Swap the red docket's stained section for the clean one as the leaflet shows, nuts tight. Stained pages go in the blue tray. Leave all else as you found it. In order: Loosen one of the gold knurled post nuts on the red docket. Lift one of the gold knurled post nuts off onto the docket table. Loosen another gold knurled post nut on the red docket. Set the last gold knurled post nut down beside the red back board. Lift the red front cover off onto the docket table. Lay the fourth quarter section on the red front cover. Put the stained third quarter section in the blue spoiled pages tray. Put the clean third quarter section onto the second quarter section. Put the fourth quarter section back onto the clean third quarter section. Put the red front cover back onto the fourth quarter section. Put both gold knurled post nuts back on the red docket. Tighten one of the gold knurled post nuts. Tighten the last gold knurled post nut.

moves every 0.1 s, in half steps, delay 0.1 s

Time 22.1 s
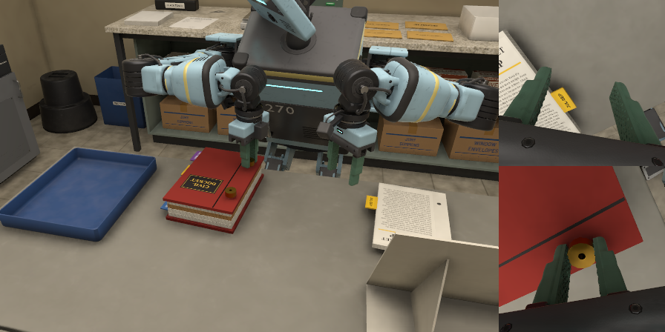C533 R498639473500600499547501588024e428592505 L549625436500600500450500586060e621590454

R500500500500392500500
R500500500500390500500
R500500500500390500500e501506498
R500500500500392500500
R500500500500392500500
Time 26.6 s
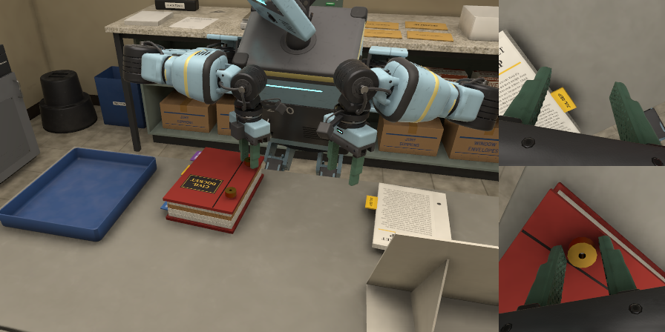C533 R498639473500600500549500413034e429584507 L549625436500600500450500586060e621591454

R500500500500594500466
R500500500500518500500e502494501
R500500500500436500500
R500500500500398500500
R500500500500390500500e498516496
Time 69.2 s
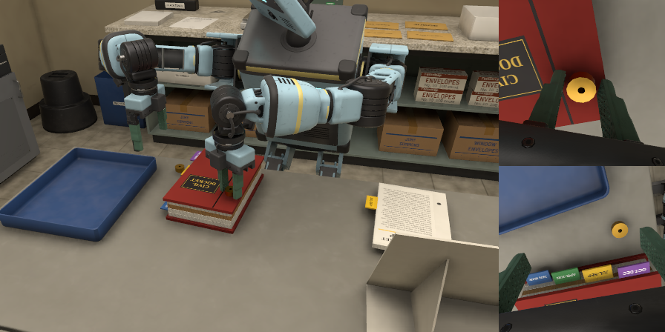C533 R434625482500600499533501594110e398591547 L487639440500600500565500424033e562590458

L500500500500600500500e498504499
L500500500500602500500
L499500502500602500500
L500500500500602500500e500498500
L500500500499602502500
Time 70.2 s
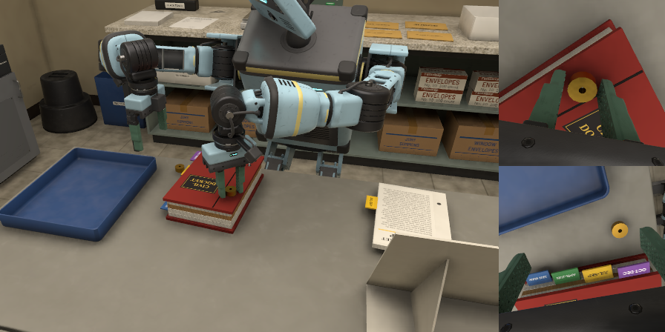C533 R434625482500600499533501594110e398591547 L487639441500600500406500466033e562592458

L500500500500516500500
L500500500500440500500e500496500
L500500500500404500500
L500500500500398500500e500494500
L500500500500398500500
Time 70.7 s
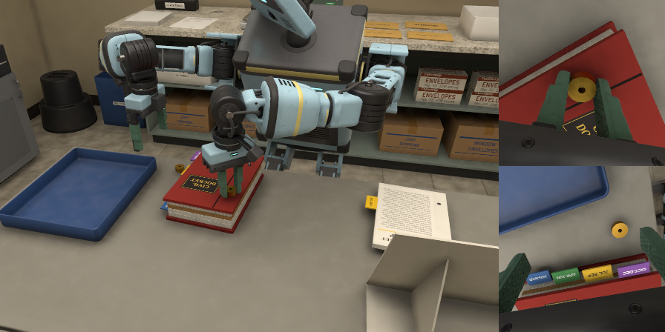C533 R434625482500600499533501594110e398591547 L487639441500600500423500436025e562592458

L500500500500398500500
L500500500500398500500e500492500
L500500500500398500500
L500500500500398500500
L500500500500400500500e500496500
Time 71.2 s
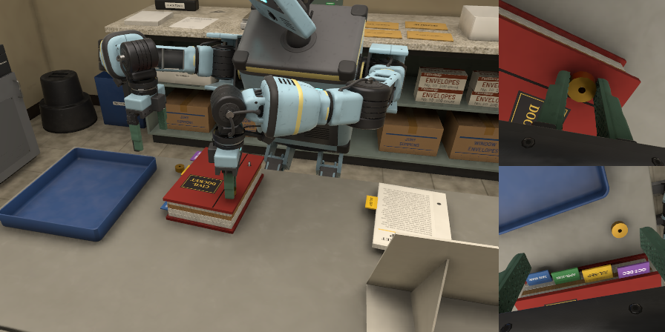C533 R434625482500600499533501594110e398591547 L487639441500600500499500400025e562591458

L500500500500400500500
Re500500500 L500500500500398500500e499492502
L500500500502398501500
L500500500502398501500
L500500500501398498500e499490504
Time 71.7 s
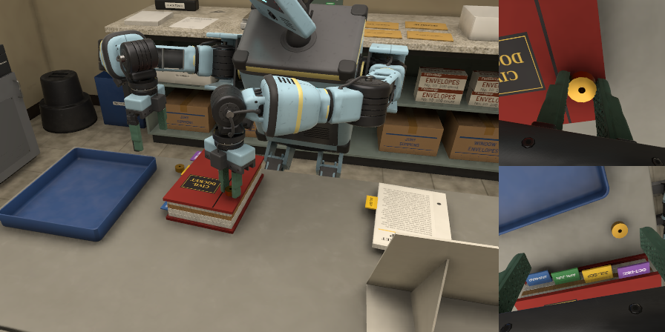C533 R434625482500600499533501594110e398591547 L487639441500600500581500442025e562590458

L500500500502398501500
L500500500500398500500
L500500500500400500500
L500500500500400500500e503490502
L500500500500398500500
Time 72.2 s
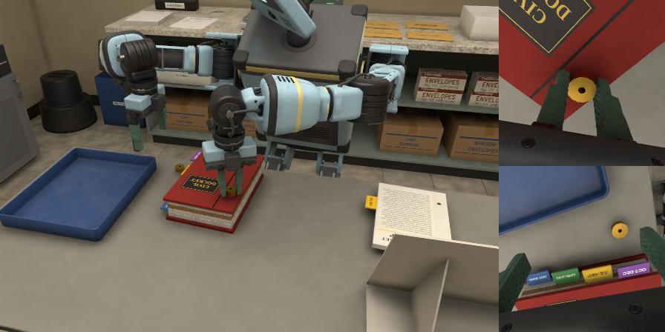C533 R434625482500600499533501594110e398591547 L487639441500600500594500533025e562589458

L500500500500398500500
L500500500500398500500e503492502
L500500500500398500500
L500498500500406500500
L500498500500442500500
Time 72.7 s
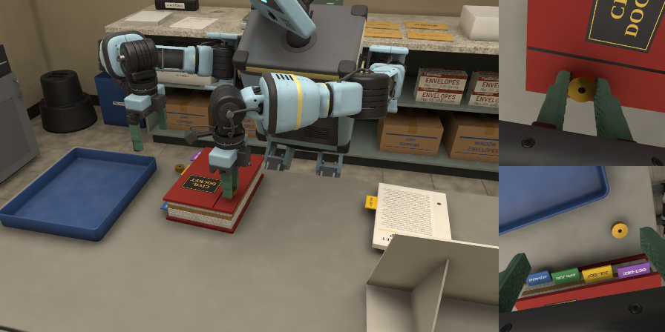C533 R434625482500600499533501594110e398591547 L487639441500600500518500598025e562586459

L500496500500480500500
hold
hold
hold
L500492500500504500500
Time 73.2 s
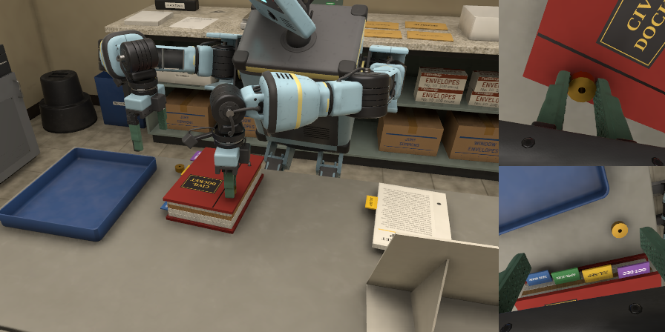C533 R434625482500600499533501594110e398591547 L487638441500600500510500600025e562586459

L501482498500506500500e499484504
L507472490500506500500
L517468480500506500500
L531482466502506501500
L539500454502508501500
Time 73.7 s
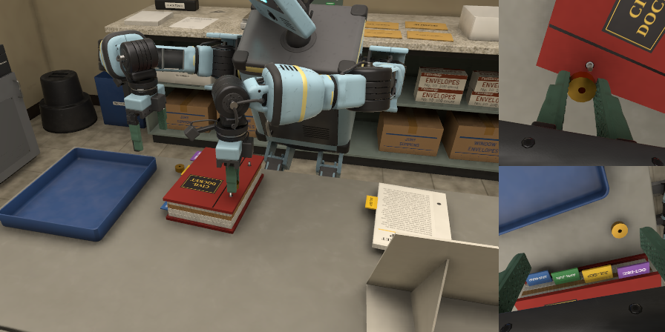C533 R434625482500600499533501594110e398591547 L490632436500600500516500599025e564583459

L537532458500508500500
L527560470498506499500
L512578487
L504580495e506534492
L500570500
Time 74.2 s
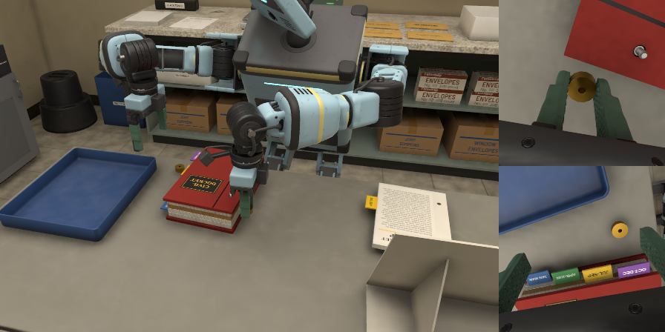C533 R434625482500600499533501594110e398591547 L496646429500600500520500598025e569589455

L500550500
L500532500
L500516500500500500510
hold
hold
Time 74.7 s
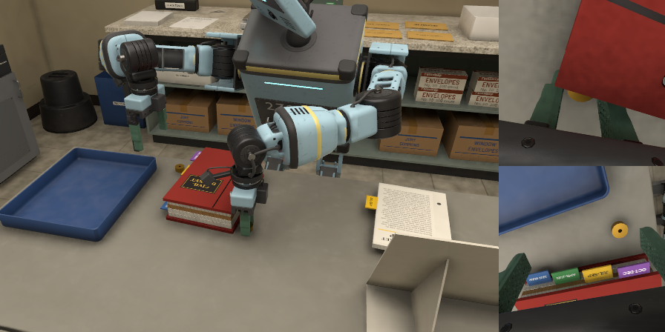C533 R434625482500600499533501594110e398591547 L496656429500600500520500598035e569595454

L500500500
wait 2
R510504493 L500484500
R524508485 L500464500500504500500
R541516476 L500438500500516500500
R554522468 L500420503500530500497
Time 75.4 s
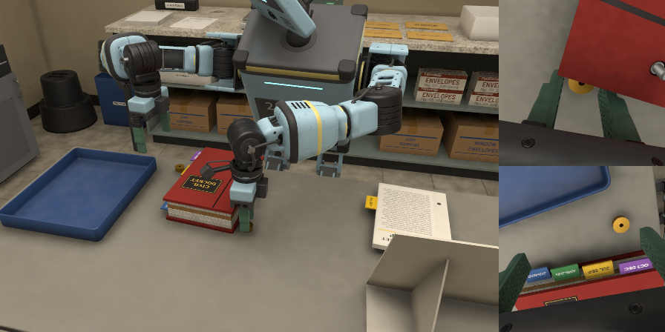C533 R438626479500600499533501594110e399591545 L496651429500600500523500597035e569593454

R559524464 L502418514502536501500e507452508
R556522465 L508430529502538501500e515456504
R546516472 L515452554500538500500
R530510483 L518474576500538500500
R514506491500500500500 L521490586500538500500
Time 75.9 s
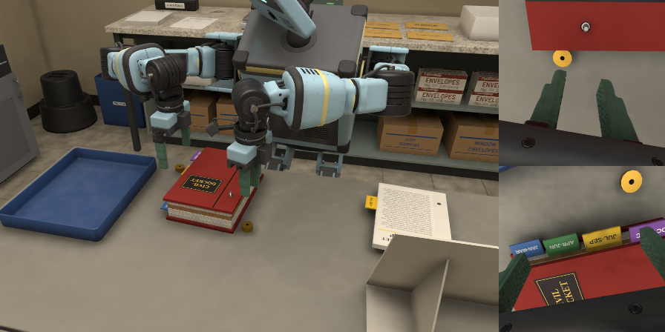C533 R452632470500600500533500594110e405591530 L499633441500600500558500582032e576582455

R504502498 L521498586500538500497
L515502566501538498500
L510502543503540500500e511498498
L504504521503560500500e506500499
L502502507500584500500
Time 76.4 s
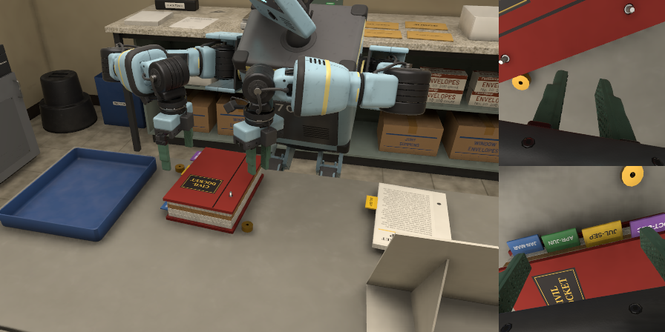C533 R453632470500600500533500594110e406592530 L503633455500600500583500556029e581582454

L500502500500594500500
L500500500500594500500
L500500500500596500500
L500500500500596500500e501508498
L500502500500596500500
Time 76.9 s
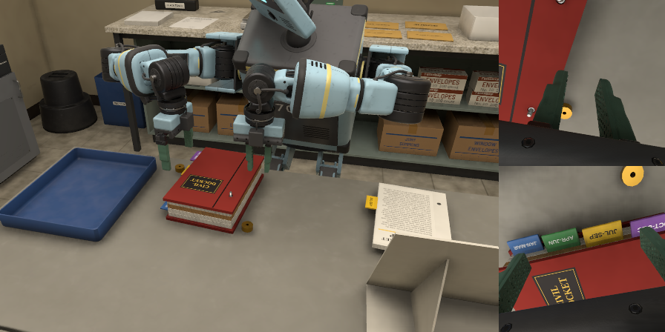C533 R453632470500600500533500594110e406592530 L503633456500600501596500471029e581586453

L500500500500596500500
L500500500500596500500e498508499
L500500500500594500500
L500500500498594499500
L500502500498596499500
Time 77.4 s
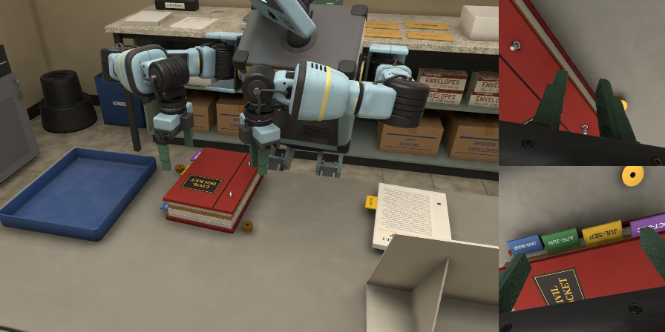C533 R453632470500600500533500594110e406592530 L503633456500600501537500407029e580588452

L500500500500596500500e498508499
L500500500500590500500
L500500500500556500500
hold
hold
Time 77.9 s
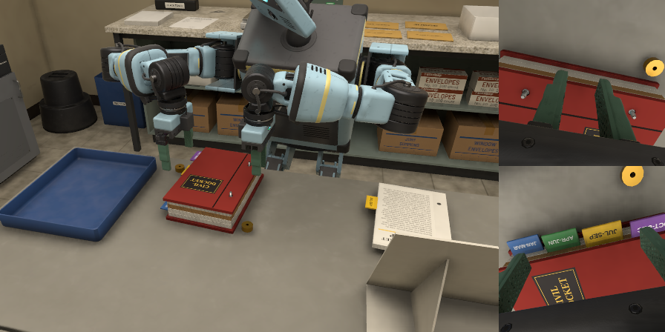C533 R453632470500600500533500594110e406591530 L503633456501600500467500405029e579591452

hold
R501504498 L500504500
R501510496500498500500 L498510499
R499518494 L497520500500498500500
R500524493500498500500 L499526502
R501528496500498500500 L499528502500498500500e501508498
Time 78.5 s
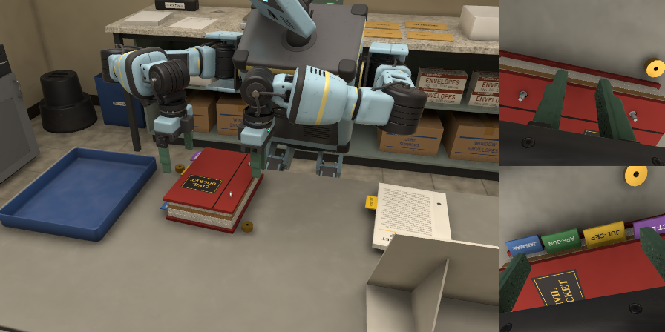C533 R453634469500600500532500595110e406592529 L503635456501600500468500405029e579592452

R502528497500498500500 L497528500
R506522499 L494522501
R510514497 L492516504
R514510495 L486508505
R514504495 L484504505
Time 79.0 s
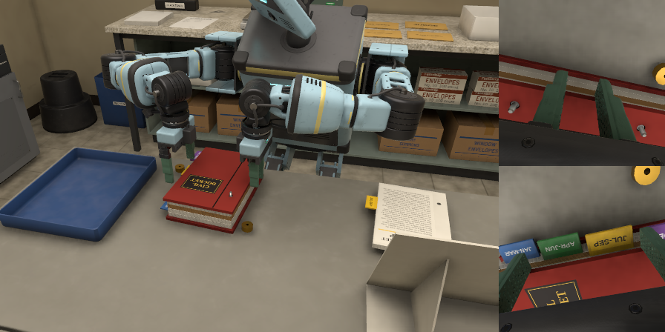C533 R454640468500600500531500595110e406596528 L502642456501600500469500405029e578595452

R512502497 L488500503
R515502496 L485500504
hold
R516502495
hold
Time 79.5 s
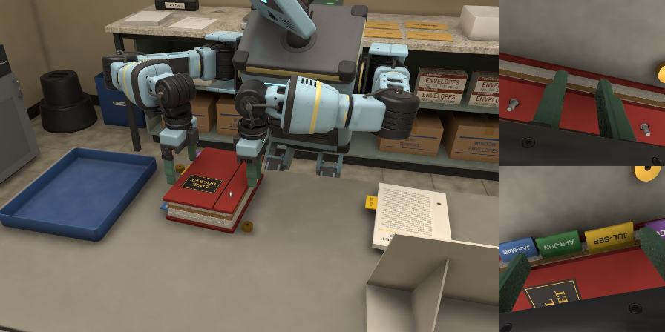C533 R455641468498600500531500595110e407596527 L501642457503600499469500405029e576594452

hold
R515492496 L485492506
R516480495 L485478506
R519460494 L488460506
R525448494e512472491 L495448504
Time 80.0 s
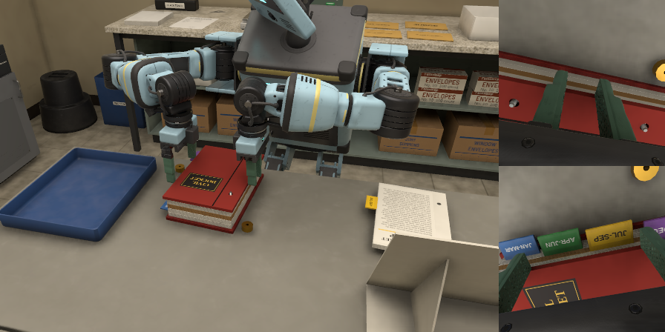C533 R455638468497600501531500595110e407595526 L501639456504600499469501405029e576594452

R544452488 L512452497
R566464479 L534464488
R590480473 L560480480
R608492466 L576492475e587502490
R616498465496502495500 L585498473502502507500e596502495
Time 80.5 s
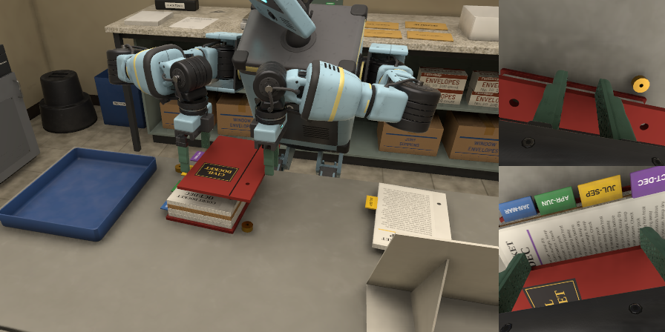C533 R467630463497600501531500595110e414589519 L514631452503600499469500405029e586590451

R618500466 L588500473
R616498465498502493500 L588500473
R615500463e584494445 L586502472
R612502464e586490452 L582502474
R606508469496502495500 L577508477501502506500
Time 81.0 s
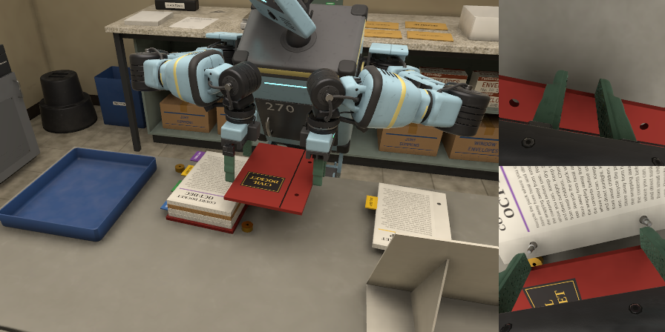C533 R497631453497600502532499595110e438587500 L543632441503600499468500405029e616593452

R586524475 L556526485e564518518
R563546482 L533546490e539524512
R538562489496502492500 L510564497e521530506
R524570495 L493570502e509530502
R517556498 L488556506
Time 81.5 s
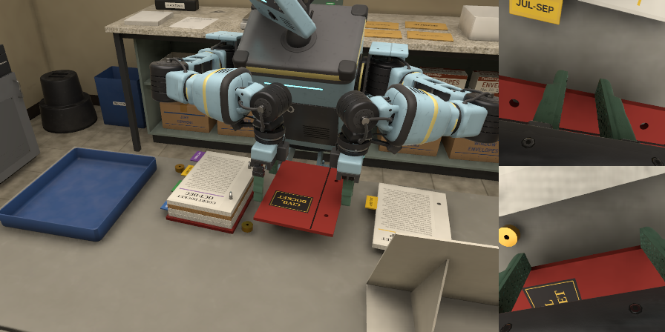C533 R508642450497600502532500595110e448591495 L554644437502600499467500405029e627598455

R517536498 L487536508
R514516498 L485518506
hold
hold
hold
R517504498 L488506506
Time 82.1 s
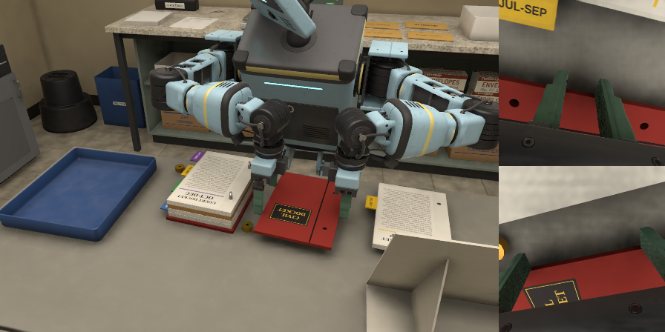C533 R508649450497600501532500595110e447596494 L554651437502600499467499405029e628602455

R517514498 L488514506
R515520496 L486520505
R515522496 L486524505
R514518498 L485520506
R513510500 L488510506
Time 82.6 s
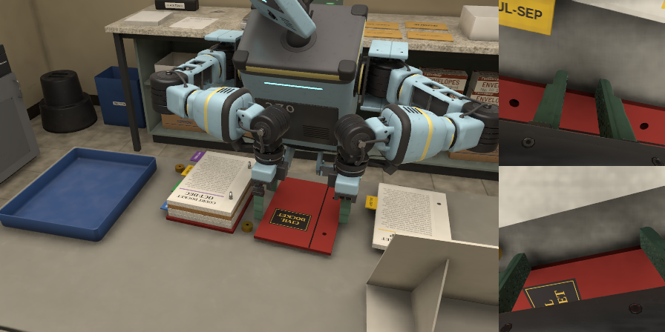C533 R508654450497600501532500595110e447599494 L554655437502600499467499405029e628604455

R504502501 L496502502
R495500504 L506502499
R494500505 L508502499
L506500499502500501500
hold
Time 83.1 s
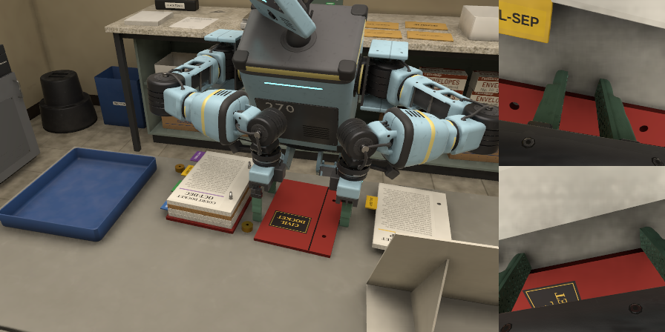C533 R507655450499600500533500594110e445600495 L555657437500600499467500406029e630605456

R498500499
R498498499 L501498498
R498486499 L501486498
R500468500 L500468500
R500442500e500466503 L499442502
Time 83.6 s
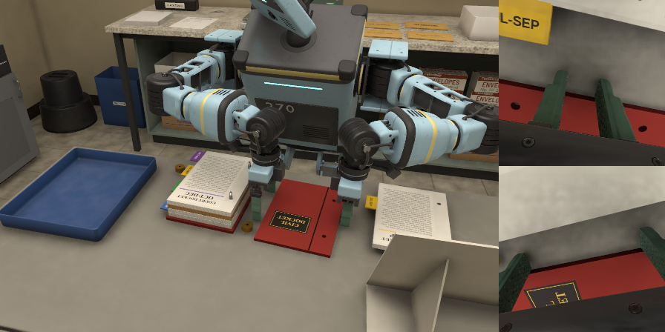C533 R507654450500600500533500594110e444599495 L555655437500600500467500406029e630605456

R499424502500500500496e502454504 L499422502e496458499
R492418504e498456506 L490418503
R481426506500500500494 L480426507500498500500
R456450512 L456450515
R436472519500498500495 L433472522
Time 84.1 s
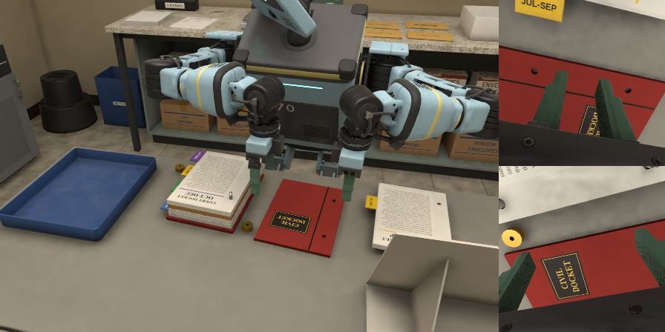C533 R504634452500600499533501594100e441588498 L552635438500600500468500405029e624594454

R419488525e435494536 L417488528
R411496529502500501495e429496545 L409496532
R410500530502500501500e428506549 L408500533500498500500
R408498529500498500494e430508553 L407498531
R407502531e431512558 L409502532
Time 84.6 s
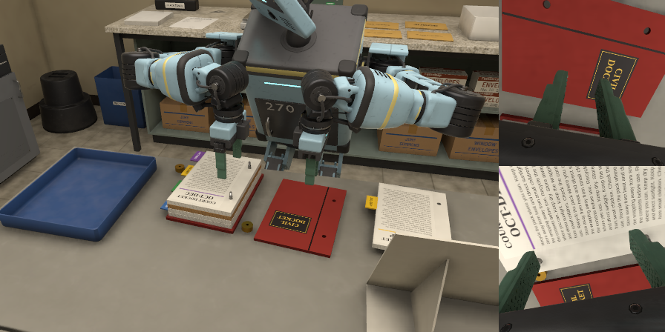C533 R484631458499600499532501595090e426588508 L531632446500600499468500405029e607592450

R408500529e437508560 L407498531
R414502528e448508556 L412502531
R421500526e455508554 L420500527
R440500520e470504540 L440500520500498500500
R462498511500498500497 L460498513
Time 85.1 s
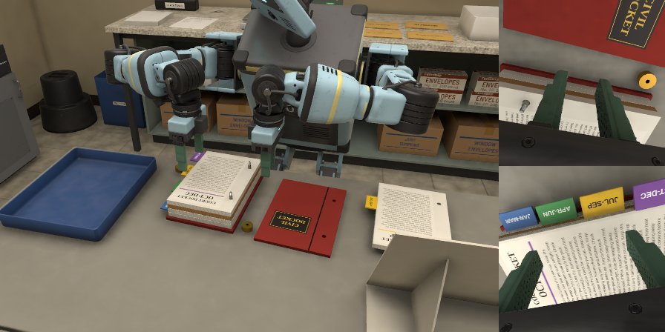C533 R460632466499600499531501595084e410591524 L507633455501600500469500405029e583590451

R482500504 L482500507e482496504
R494498501 Le499494502
hold
hold
hold
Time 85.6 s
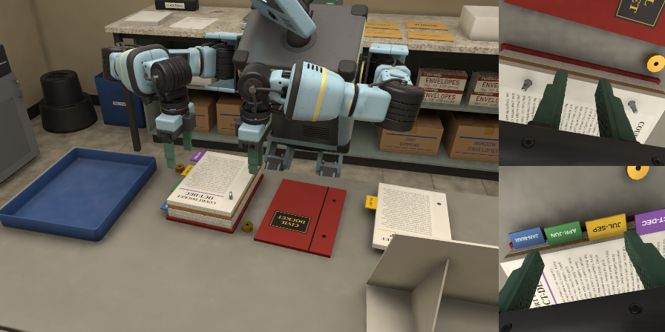C533 R454632468499600500530501595081e407591528 L502633456501600500469500405029e578590452

L500500500
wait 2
R501506498 L500508500
R503516500 L500516500
R502528501 L501526498
R499536502 L501534498
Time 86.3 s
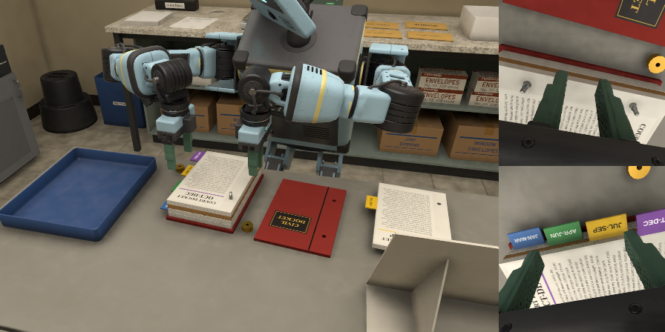C533 R455634468499600499530501595081e407592528 L502635456501600500469500405029e578592452

R500538500 L500538500
R503536500 L499536502
R506528499 L496528502
R508518499 L492520501
R514510495 L488510503e490496503
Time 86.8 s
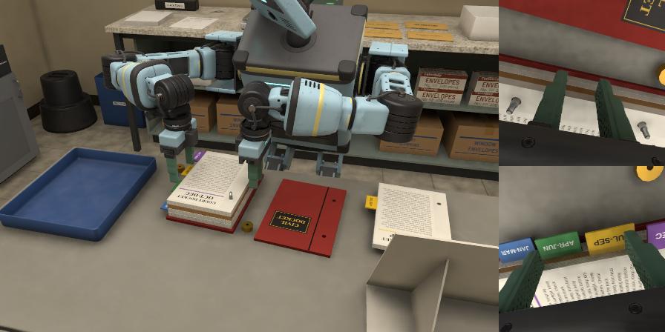C533 R455642468499600500531501595081e407596527 L501643457501600500469500405029e578596452

R515504494 L484504505
R514502495 L486500505
R515502496501500498500 L486500505
L484500505
hold
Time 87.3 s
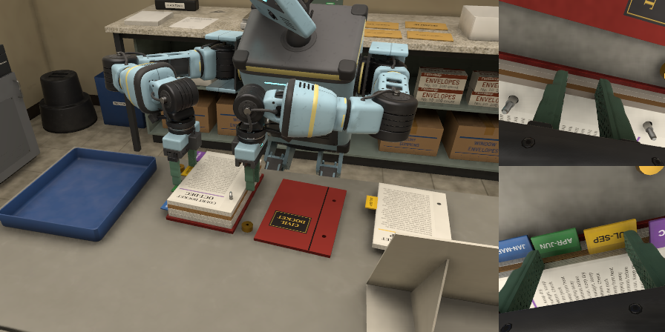C533 R456643467498600501531500595081e408596525 L500645457503600499469500405029e575596452

hold
R516490495 L485490506
R516478495 L485476506
R515458496 L485456506
R519442494 L486442505
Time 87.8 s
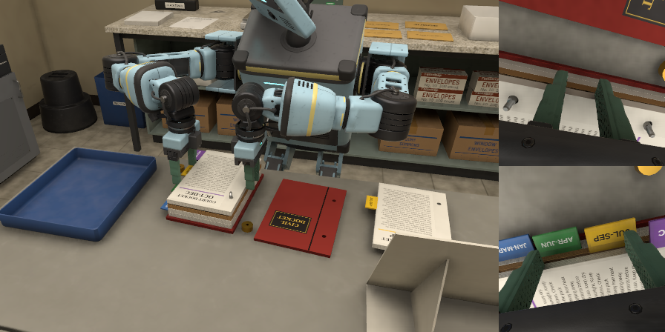C533 R456642467497600501530500595081e408595525 L500643457503600499469500405029e575595452

R532442491 L500442500
R551452486 L518452496
R577468477e540476457 L545468486
R598484469e555478444 L567482478
R614494465496502495500 L582494474502502507500e590502490
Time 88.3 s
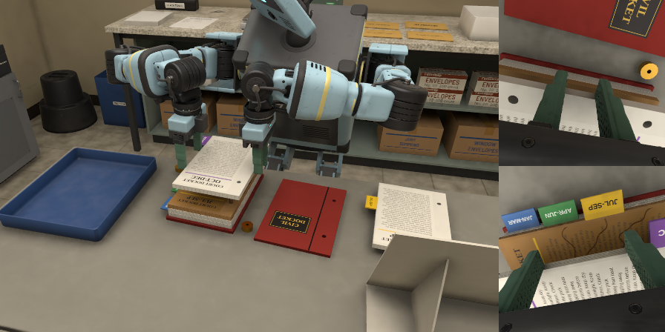C533 R466630464497600501531500595081e416588516 L509631453503600499469500405029e586590451

R618496463 L586498472e594504495
R618498463 L588500473e594508501
R618500463498502493500 L588500473
R618500463 L588500473502502504500
R614504465 L585504473
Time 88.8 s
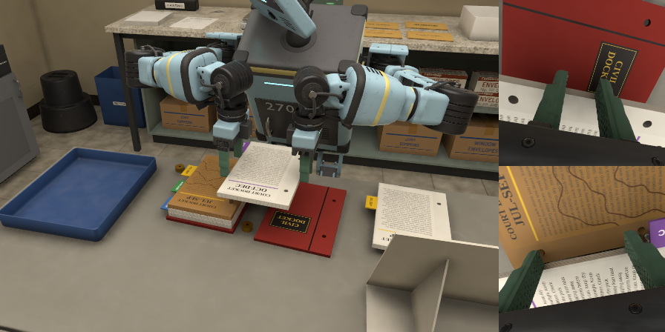C533 R493630455497600502532499595081e437586500 L536631443503600499468500405029e613592451

R597518470 L567518480
R577536477496502495500 L545536486
R548554486e530524483 L519556494
R529564492e510528493 L499566502
R520554497 L490556507
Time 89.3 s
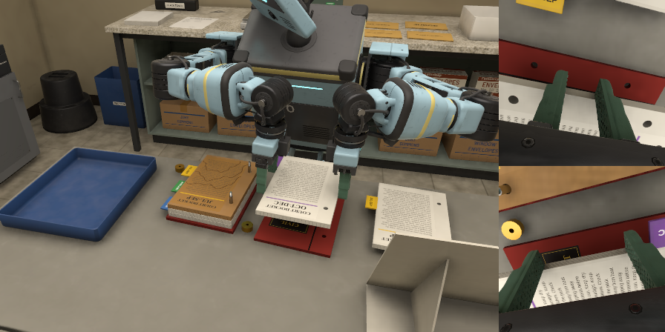C533 R509640449497600502532499595081e449592494 L552641438503600499468500405029e626599454

R517536498 L487538508501502506500
R516516499 L487518508
L485504506
R515496496
hold
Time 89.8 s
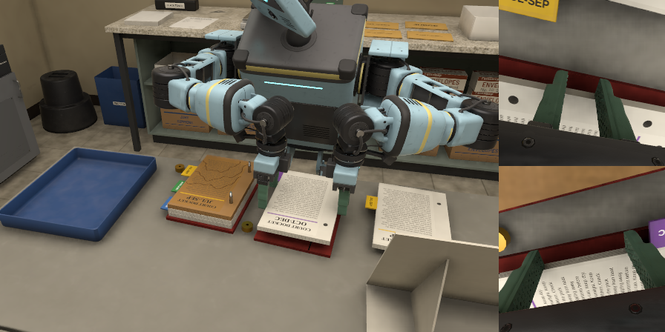C533 R509647449497600501532500595081e449595494 L552648438503600499468500405029e626602455

R515498496
R516504499 L485504506
R516512499 L485512506
R517518498 L487520508
R517522498 L487524508
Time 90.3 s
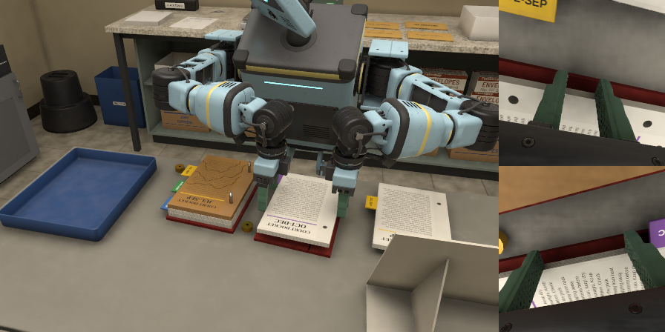C533 R509650449497600501532500595081e449596494 L552651438503600499468500405029e626603455

R515516496 L485518506
R514508498 L486510505e498500499
R503502502 L498504503
R495502506 L507502500
R492502504 L508502499
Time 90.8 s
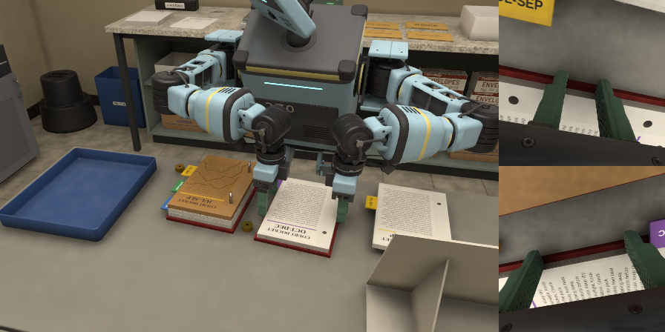C533 R509653449498600501532500595081e448598494 L553654438501600499467499406029e627604455

L504500498502500501500
hold
hold
R500484500e499486502 L500484500
R500466500e502476501 L500466500
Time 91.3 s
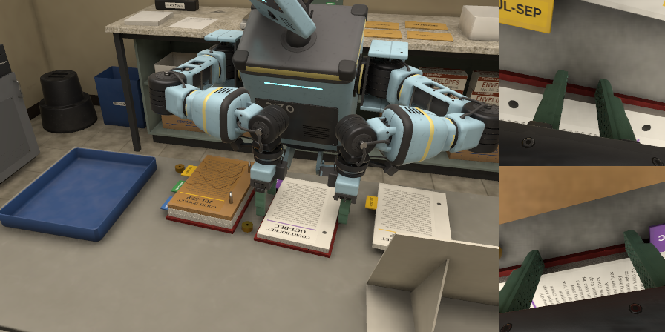C533 R508653450499600500533500595081e446599494 L553654437501600500467500406029e628604455

R500442500e503464502 L500442500
R499424502500500500506 L499426502
R486422505 L488424506
R470434510500500500509 L473434510500498500500
R446460519 L448458516e455470486
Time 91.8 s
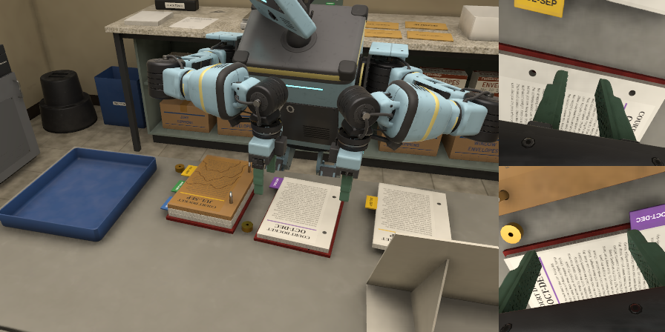C533 R507636450499600500533500595093e446590496 L552637438500600500467500406029e627598455

R426480525500498500505 L429480525
R413494530 L416492529
R408498533500500500505e424500548 L410498530
R409500535 L409500532
R409500535501500498506 L410500533e418490493
